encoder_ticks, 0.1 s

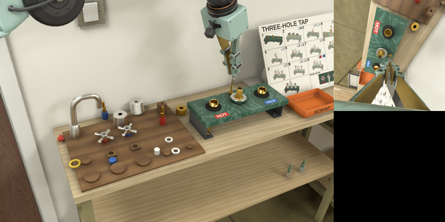R joints -12 77 24 0 59 0, 1232 262 180, 34 7 -94, -22 98 0, 5. Torso joints 212. Camera 588 -576 720, 35 74 -57, 91 -42 1
1908,2921,2317,2047,2724,2046,5,212

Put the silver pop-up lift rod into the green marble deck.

1908,2921,2322,2048,2719,2045,0,212
